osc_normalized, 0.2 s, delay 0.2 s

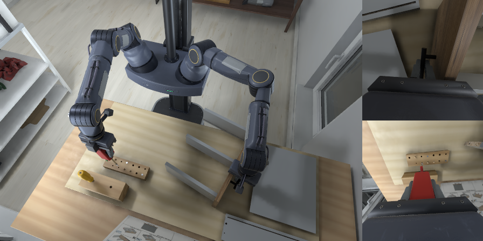R 657 -20 233, 13 0 -99, -1 100 0, 42. L 558 510 85, 4 1 -100, -26 -97 -2, 11. Base. Camera 854 364 988, -48 -17 -86, -31 95 -2

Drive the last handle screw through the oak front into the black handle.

[-0.066, 0.059, -0.013, 0.150, 0.120, -0.121, 0.42, 0.000, 0.000, 0.000, 0.000, 0.000, 0.000, 1.00, 0.000, 0.000, 0.000]
